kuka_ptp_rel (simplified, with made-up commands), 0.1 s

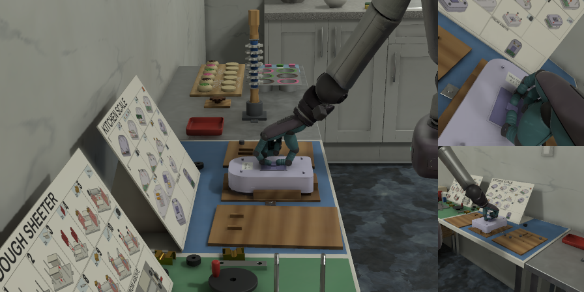R joints -62 38 -48 129 -40 -28 61, 466 155 52, 10 6 -99, 96 24 11, 1, tips 17 36 103, 19 60 106, 6 45 64, -10 42 58, -22 42 52. Torso joints 639. Base. Camera 60 1636 641, 33 -89 -33, -94 -34 -2

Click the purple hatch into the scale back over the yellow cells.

PTP_REL {A1 -0.29, A2 -0.90, A3 -0.07, A4 0.12, A5 -0.31, A6 0.75, A7 -0.01}
GRIP(0.0)
